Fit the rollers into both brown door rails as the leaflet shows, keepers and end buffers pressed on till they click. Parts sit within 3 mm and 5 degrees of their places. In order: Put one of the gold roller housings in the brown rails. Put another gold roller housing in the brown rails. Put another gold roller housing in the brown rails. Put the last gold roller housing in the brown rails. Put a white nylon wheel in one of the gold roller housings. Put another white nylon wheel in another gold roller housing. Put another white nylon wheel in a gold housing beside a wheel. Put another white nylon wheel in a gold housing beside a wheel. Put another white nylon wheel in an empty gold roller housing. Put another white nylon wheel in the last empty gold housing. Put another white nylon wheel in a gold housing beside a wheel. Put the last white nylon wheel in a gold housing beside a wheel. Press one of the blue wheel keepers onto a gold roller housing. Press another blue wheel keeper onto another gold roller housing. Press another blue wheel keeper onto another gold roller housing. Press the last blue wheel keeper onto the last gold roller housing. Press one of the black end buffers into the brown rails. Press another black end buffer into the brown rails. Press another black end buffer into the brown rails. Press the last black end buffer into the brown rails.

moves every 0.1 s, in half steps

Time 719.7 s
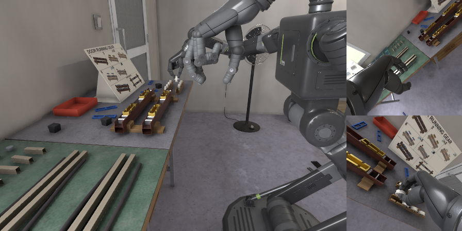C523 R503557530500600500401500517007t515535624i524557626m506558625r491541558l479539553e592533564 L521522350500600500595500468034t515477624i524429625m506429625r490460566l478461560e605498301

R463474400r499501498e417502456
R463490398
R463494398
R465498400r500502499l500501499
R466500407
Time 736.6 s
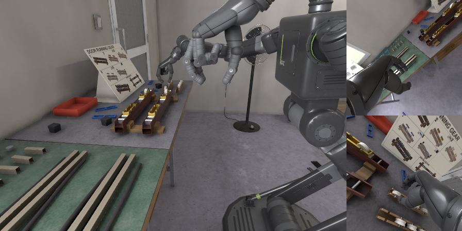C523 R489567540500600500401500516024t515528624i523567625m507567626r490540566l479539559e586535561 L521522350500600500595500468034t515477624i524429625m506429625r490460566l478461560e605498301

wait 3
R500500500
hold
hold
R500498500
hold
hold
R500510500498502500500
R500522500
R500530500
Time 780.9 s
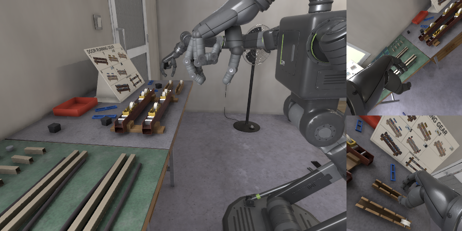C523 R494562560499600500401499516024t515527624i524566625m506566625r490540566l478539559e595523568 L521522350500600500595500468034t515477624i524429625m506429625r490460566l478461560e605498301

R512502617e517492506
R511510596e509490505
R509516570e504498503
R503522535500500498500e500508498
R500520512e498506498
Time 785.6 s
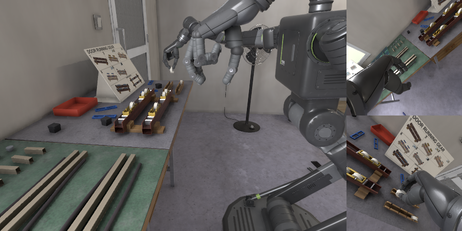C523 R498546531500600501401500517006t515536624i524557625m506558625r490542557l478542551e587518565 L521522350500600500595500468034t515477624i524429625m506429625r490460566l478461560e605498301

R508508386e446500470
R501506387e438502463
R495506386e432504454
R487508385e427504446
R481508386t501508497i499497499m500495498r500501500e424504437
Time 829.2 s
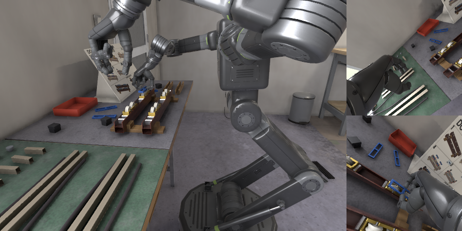C523 R465567494508600497402509518011t519528607i518564607m506545564r490542557l479541552e502527568 L466522382500600501595500467034t515477624i524429625m506429625r490460566l478461560e550499332

R502514502
R502514502
R500512502t498503498
R500510502
R502510502
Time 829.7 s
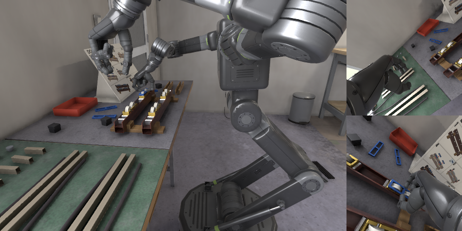C523 R465570493508600497402509517010t518529607i518564607m506545564r490542557l479541552e502529568 L466522382500600501595500467034t515477624i524429625m506429625r490460566l478461560e550498332

hold
hold
R499504504
R499498504
R499492504
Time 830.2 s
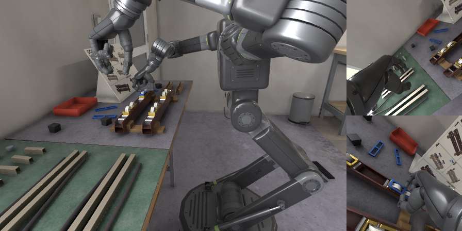C523 R465570493508600497402509518010t518529606i518564607m506545564r490542557l479541552e502529568 L466522382500600501595500467034t515477624i524429625m506429625r490460566l478461560e550499332

R499488504
hold
hold
hold
hold
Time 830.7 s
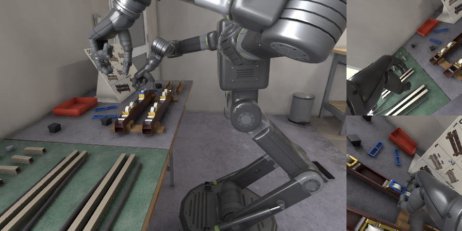C523 R465569494509600497402509518010t518529607i518564608m506545564r490542557l479541552e502528568 L466522382500600501595500467034t515477624i524429625m506429625r490460566l478461560e550499332

hold
R500502500
R500506500t499502499i500496498
R502506502t500501500i500499500
Rt500499500i500501500
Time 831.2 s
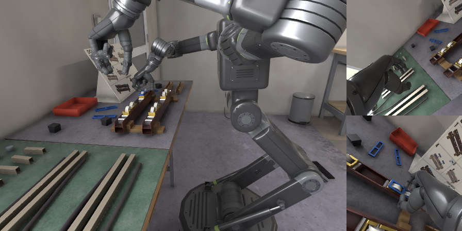C523 R465570493508600497402509518010t518529607i518564608m506545564r490542557l479541552e502529568 L465522382500600501595500467034t515477624i524429625m506429625r490460566l478461560e550499332

Rt500498500i500502500
R502500502t500497500i500503500
Rt500497500i500503500
Rt499496500i499504500m500500502r500499502l500499501
Rm500499505r500499504l500498503
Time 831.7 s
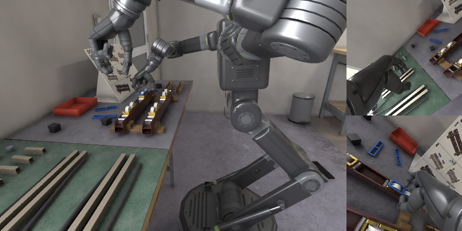C523 R465570494508600497402509518017t517524607i517569608m506545565r490542558l478541553e502529568 L466522382500600500595500467034t515477624i524429625m506429625r490460566l478461560e550499332

Rm500499507l501497503
Ri500501500m500499507l501499505
R500496502r500500502
R500482502m500500503r500500502
R501466504500502500500t500499500i500502500r500500502l500500502
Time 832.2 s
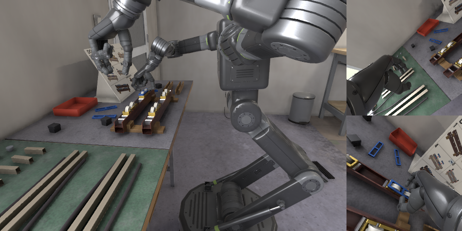C523 R465568494509600497402509518019t517523607i517570608m506543574r490541563l479539558e502528568 L466522382500600500595500467034t515477624i524429625m506429625r490460566l478461560e550499332

R511462522500510500500r500500502e502476512
R521468541500522502500r500500502l500500501e511476522
R528488560502532502500e519470535
R531504567502536502500r500499501e523462537
R531514571502538502500r500499501e525456538
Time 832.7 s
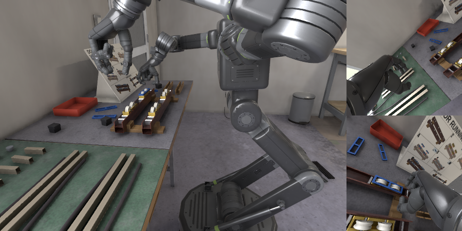C523 R471565505506600496408507539021t517522607i517572608m506543574r490541565l479539560e505521574 L466522382500600501595500467034t515477624i524429625m506429625r490460566l478461560e550498332

R529516569502538502500e526458534
R523516570502538502500e528468532
R515516571504538503500e526472528
R504518573504540501500e525484526
R496516572504540501500e523496523
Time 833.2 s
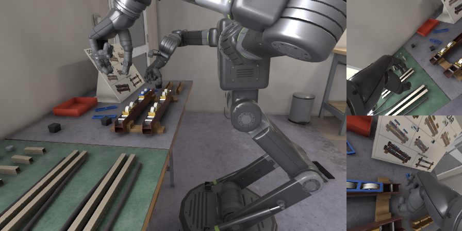C523 R474569522503600497426504567021t517522607i517572608m506543574r490540566l479539560e512514582 L466522382500600501595500467034t515477624i524429625m506429625r490460566l478461560e550498332

R488518571502538500500e523506521
R480516572504538503500e520496517
R476518573504538503500e518486517
R472516571504538503500e513490510
R472518569502538500500e511498510
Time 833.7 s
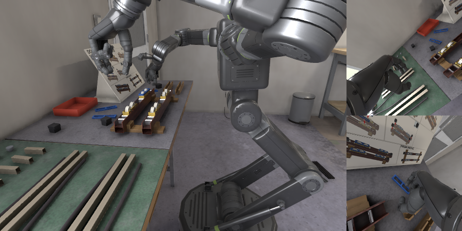C523 R468573539501600499451501587021t517522607i517572608m506543574r490540566l479539560e517513587 L466522382500600501595500467034t515477624i524429625m506429625r490460566l478461560e550498332

R473516565504536501500e507504507
R479522554504528501500
R485526538502520500500
R493526519
R499520508500504502500
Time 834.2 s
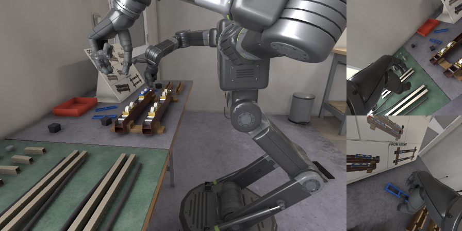C523 R464579549500600500467500595021t517522607i517572608m506543574r490540566l479539560e518515587 L465522382500600500595500467034t515477624i524429625m506429625r490460566l478461560e550499332

R502512502
hold
hold
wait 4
R498510500
R498520498
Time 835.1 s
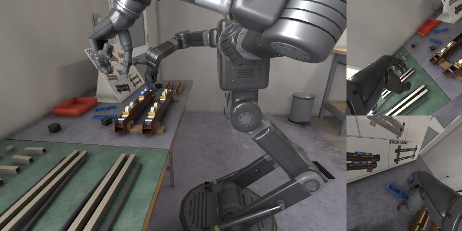C523 R464581549500600500468500595021t517522607i517572608m506543574r490540566l479539560e518516587 L466522382500600500595500467034t515477624i524429625m506429625r490460566l478461560e550499332

R498528498
R500528500
R500524502500498500500
R500516502
R500508502
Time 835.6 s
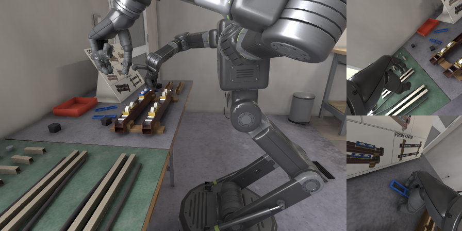C523 R464587549500600500467500594021t517522607i517572608m506543574r490540566l479539560e517519586 L466522382500600500595500467034t515477624i524429625m506429625r490460566l478461560e550499332

hold
R502502500
Rt500503500i500498501
Rt500505500i500495501
hold
Ri500495500
Ri500495500
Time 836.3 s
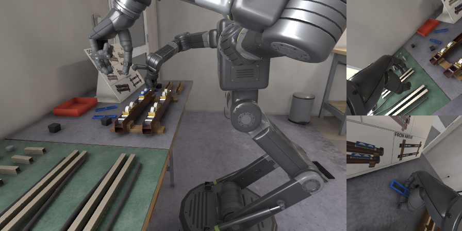C523 R464587549500600500467500594014t517527607i517567608m506543574r490540566l479539560e517520586 L466522382500600500595500467034t515477624i524429625m506429625r490460566l478461560e550499332

Rt500501500i500495500
Rt500502500i500495501
Rt500499500i500499500
Rt500501499i500498499m500500499r500500499l500500499
Rt500503498m500500497r500500497l501500497
Rt501505499i501496499
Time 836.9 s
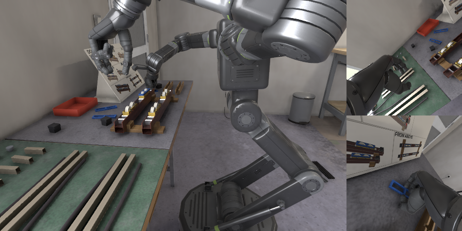C523 R464587549500600500467500594011t517528606i518564607m506543573r490540565l479539558e517520586 L466522382500600500595500467034t515477624i524429625m506429625r490460566l478461560e550499332

R500496500m500500497r500500497
R500492502m500500497r500500497l501501497
R500488502t500503499m500500497
R500486502m500500497r500500497
R499474496m500500497r500501498l500501498
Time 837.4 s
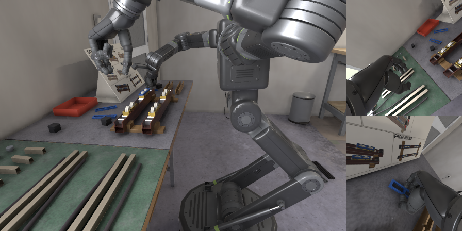C523 R464585549500600500467500594010t518529607i518564608m506543568r490540560l479540554e517519587 L465522382500600500595500467034t515477624i524429625m506429625r490460566l478461560e550499332

R498462486500496500500
R493446461500490500500m500501498r500501498e478472483
R491436436500482500500e464454469
R487428417500478500500e452426453
R486426411500474498500m500500499r499501499l500501499e451416445
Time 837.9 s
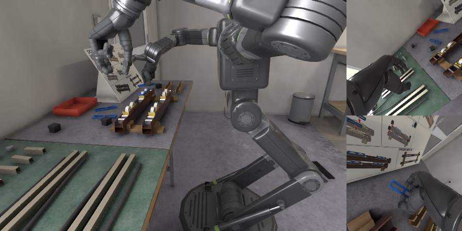C523 R462572537500600500457500590010t518529607i518564608m506544565r490541558l479541553e511510581 L466522382500600500595500467034t515477624i524429625m506429625r490460566l478461560e550498332

R486426409500474498500e456412439
R488430410500474500500e463428443
R497442403500472500500e464446439
R506456396498470500500e467446431
R515472389498468500500e466454423
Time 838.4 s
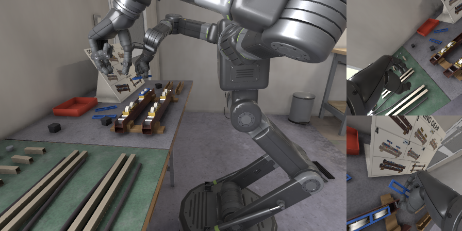C523 R461557513500600501438500578010t518529607i518564608m506544565r490542557l478542552e502493566 L465522382500600500595500467034t515477624i524429625m506429625r490460566l478461560e550498332

R521484388498468500500e466472423
R530498387500468500500e464494424
R531502391500468500500e466500421
R533510390498468500500e469504419
R533510390498468500500e473502416
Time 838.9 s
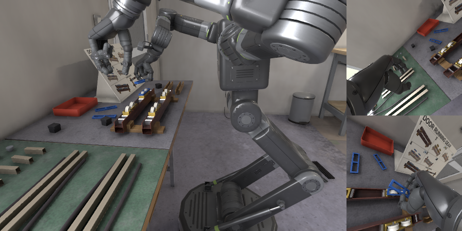C523 R467557486500600501419500559010t518529607i518564608m506544565r490542557l478542552e494489547 L465522382500600500595500467034t515477624i524429625m506429625r490460566l478461560e549499332

R535510390498468500500
R535508392498468500500
R535510390498466500500e479542416
R535512390500466500500e481552415
R533510391500468500500e487544416
